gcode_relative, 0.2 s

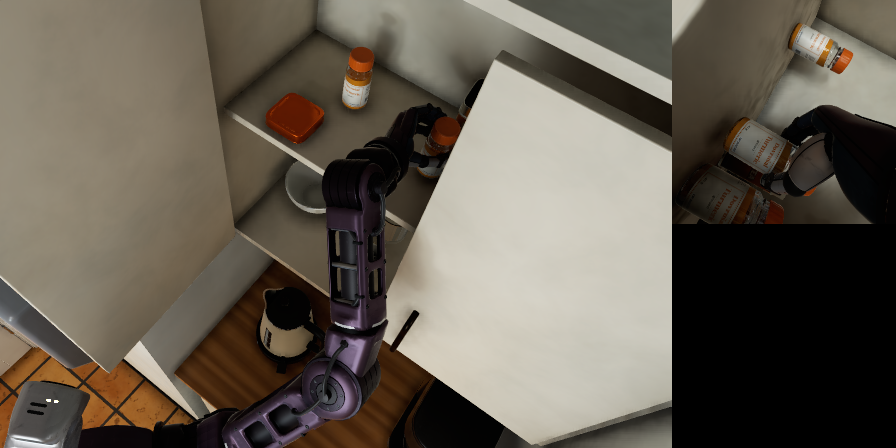R 394 -553 1788, 5 -95 -31, 100 6 0, 36, tips 14 13 104, 18 62 106, 3 61 105, -10 57 102, -23 59 92. Camera -51 -267 2359, 49 -17 -86, -17 -98 9

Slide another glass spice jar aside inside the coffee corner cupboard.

G91 G1 X10.4 Y8.1 Z0.3 A0.2 B0.0 C1.2 S20.9
